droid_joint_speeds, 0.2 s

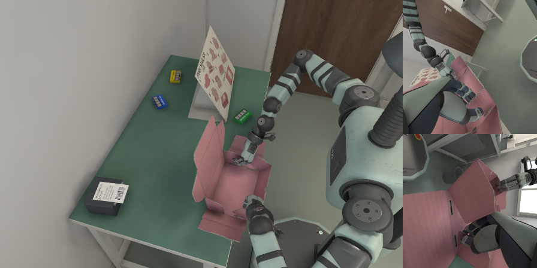R joints 86 56 61 123 18 16 -151, 423 -119 815, 54 -1 -84, -12 99 -9, 0, tips 13 33 104, 19 43 105, 2 41 105, -11 38 102. L joints 66 65 96 137 45 13 -126, 339 115 853, 25 -2 -97, 1 100 -2, 22, tips 13 -22 105, 17 -56 105, 4 -56 105, -10 -55 102. Torso joints 724. Base. Camera 369 614 1830, 19 -62 -76, -96 -28 0

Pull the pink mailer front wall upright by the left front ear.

[0.00, 0.00, 0.00, 0.00, 0.00, 0.00, 0.00, 1.00, 0.000, 0.000, 0.000, 0.000, 0.000, 0.000, 0.000, 0.000, 0.000, 0.000, 0.000, 0.000, 0.01, -0.01, 0.00, -0.04, 0.00, -0.05, -0.05, 0.82, 0.000, -0.011, 0.000, 0.000, 0.011, 0.000, 0.000, 0.011, 0.000, 0.004, 0.015, 0.000, 0.000, 0.000, 0.000, 0.00]
